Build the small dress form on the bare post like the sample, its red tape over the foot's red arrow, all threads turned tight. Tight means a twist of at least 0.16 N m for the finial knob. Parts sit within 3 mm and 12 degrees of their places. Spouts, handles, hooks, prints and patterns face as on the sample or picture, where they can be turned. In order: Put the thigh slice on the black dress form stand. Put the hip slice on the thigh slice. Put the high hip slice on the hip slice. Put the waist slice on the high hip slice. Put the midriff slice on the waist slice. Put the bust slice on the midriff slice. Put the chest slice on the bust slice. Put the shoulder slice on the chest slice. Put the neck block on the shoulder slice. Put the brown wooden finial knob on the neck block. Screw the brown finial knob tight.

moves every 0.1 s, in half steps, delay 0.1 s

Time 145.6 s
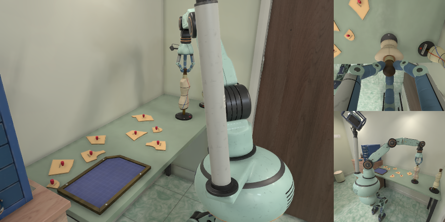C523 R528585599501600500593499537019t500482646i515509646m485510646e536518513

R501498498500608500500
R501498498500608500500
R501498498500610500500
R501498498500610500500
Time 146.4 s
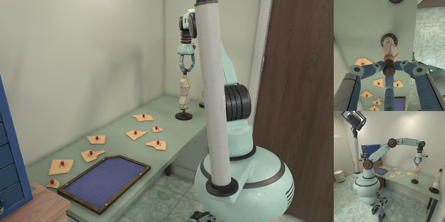C523 R529585599501600499538499408019t500482646i515509646m485509646e536518513

hold
hold
R500498500500496500500t500512494i485491491m514489491
R500498500500488500500t500504499i495497498m505496498
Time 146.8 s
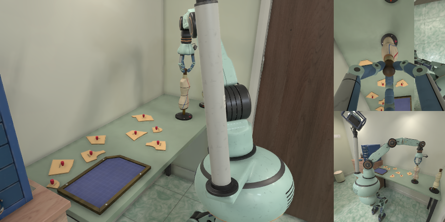C523 R529585599501600499535499406019t500482646i514509646m484509646e536518513

R500498500500462500500t500499500i501500500m499501500
R498498499498432499500t500497500i503501500m498502500
R498500499498406499500t500497499i503502499m498502499
R500500500500392500500
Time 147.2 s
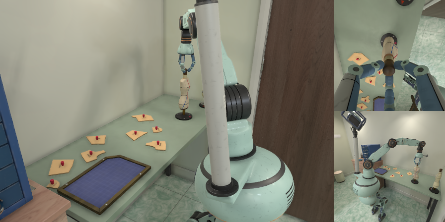C523 R528585599501600499566498425024t500479647i517510646m483510646e536518513

R500500500502384501500t500499500
R500500500502384501500i502501500
R500500500500384500500t500499501i502501501m499500501
R500500500500384500500
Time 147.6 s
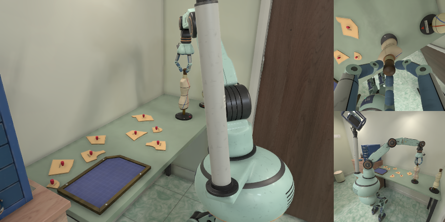C523 R528585599501600500600499501028t500478646i519511646m481511645e536517513

R500500500500382500500t500499500m499500501
R501500498500386500500
R500500500500384500500
R500500500500384500500
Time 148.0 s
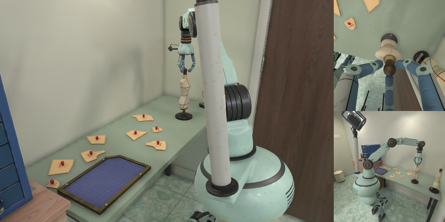C523 R528585599501600500555499583030t500476646i520512646m480511647e536517512

R500500500500382500500
R500500500500382500500
R500500500500384500500
R502500501500384500500
